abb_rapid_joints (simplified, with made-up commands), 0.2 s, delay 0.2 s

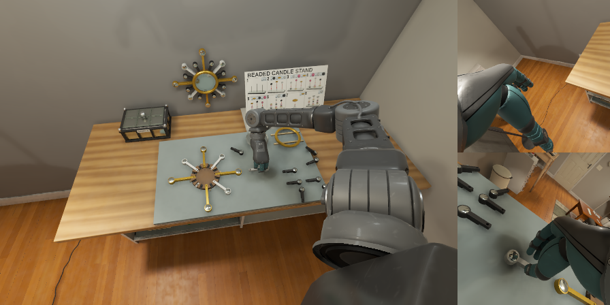R joints -29 71 3 79 103 -88 -141, 240 -570 53, 0 1 -100, -50 86 0, 17, tips 15 31 125, 24 63 126, 6 62 126, -10 40 66. L joints 77 37 -58 111 53 -100 60, 548 119 442, 0 0 -100, -100 0 0, 96, tips 15 12 123, 21 -106 124, 4 -106 125, -13 -107 122. Torso joints 540. Base. Head -68 54. Camera 188 -68 815, 22 -55 -81, -93 -38 0
T_ROB_R: MoveAbsJ [-28.7,70.6,2.9,78.7,103.1,-88.5,-141.0], v10, fine, tool0;
T_ROB_R: g_MoveTo 16.6;
T_ROB_R: Set_thumb [15.2,30.9,124.5];
T_ROB_R: Set_index [24.0,62.6,125.6];
T_ROB_R: Set_middle [6.5,62.4,125.8];
T_ROB_R: Set_ring [-10.0,40.1,65.8];
T_ROB_L: MoveAbsJ [76.7,37.2,-58.3,111.5,53.1,-99.7,59.8], v10, fine, tool0;
T_ROB_L: g_MoveTo 96.0;
T_ROB_L: Set_thumb [15.0,12.0,123.1];
T_ROB_L: Set_index [21.1,-105.6,124.2];
T_ROB_L: Set_middle [4.0,-106.2,125.3];
T_ROB_L: Set_ring [-12.6,-106.9,121.5];
Set_torso [539.9];
Set_base [0.0,0.0,0.0];
Set_head [-67.9,53.8];

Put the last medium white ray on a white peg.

T_ROB_R: MoveAbsJ [-23.7,68.6,-1.2,76.1,101.1,-88.7,-141.7], v100, fine, tool0;
T_ROB_R: Set_thumb [15.1,30.8,124.4];
T_ROB_R: Set_middle [6.5,62.2,126.0];
T_ROB_R: Set_ring [-10.0,40.3,65.4];
Set_base [-0.1,0.0,0.0];
